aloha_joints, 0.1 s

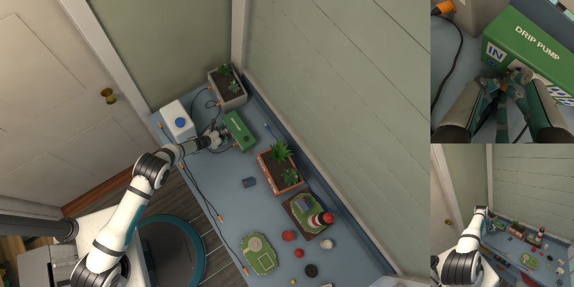R joints -45 78 74 -131 21 -92, 631 476 32, 65 26 -71, 2 -94 -33, 8, tips 0 -13 146, 21 -6 145, 7 10 147, -7 9 145, -11 -4 145. Torso joints 874. Base. Camera 473 -34 1474, 7 32 -95, 95 -32 -4
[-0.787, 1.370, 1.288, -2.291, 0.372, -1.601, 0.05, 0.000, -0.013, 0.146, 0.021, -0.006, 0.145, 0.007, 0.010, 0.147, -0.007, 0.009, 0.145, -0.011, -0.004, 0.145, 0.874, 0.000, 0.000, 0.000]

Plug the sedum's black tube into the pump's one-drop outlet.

[-0.783, 1.376, 1.277, -2.290, 0.370, -1.604, 0.00, -0.001, 0.005, 0.134, 0.006, -0.002, 0.137, -0.010, -0.012, 0.127, 0.004, -0.006, 0.133, 0.008, 0.003, 0.132, 0.874, 0.000, 0.000, 0.000]
